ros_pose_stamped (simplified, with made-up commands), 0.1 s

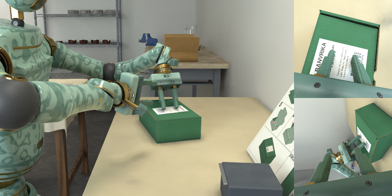R 530 -73 189, 62 77 -15, -20 -3 -98, 50. L 601 108 96, 16 -56 -81, -97 -26 -1, 37. Base. Camera 526 -1035 418, -1 97 -25, 100 1 0
right_pose: {position: {x: 0.5302, y: -0.0731, z: 0.1886}, orientation: {x: -0.697, y: 0.301, z: -0.173, w: 0.628}}
right_gripper: {position: 0.0501}
left_pose: {position: {x: 0.6008, y: 0.1083, z: 0.0962}, orientation: {x: 0.754, y: -0.582, z: 0.244, w: 0.181}}
left_gripper: {position: 0.0366}
base: {forward: 0.0000, left: 0.0000, turn_left: 0.000}

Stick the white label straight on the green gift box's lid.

right_pose: {position: {x: 0.5312, y: -0.0754, z: 0.1912}, orientation: {x: -0.697, y: 0.300, z: -0.172, w: 0.628}}
left_pose: {position: {x: 0.5975, y: 0.1070, z: 0.0946}, orientation: {x: 0.754, y: -0.583, z: 0.240, w: 0.183}}
left_gripper: {position: 0.0360}
base: {forward: 0.0000, left: -0.0001, turn_left: 0.000}
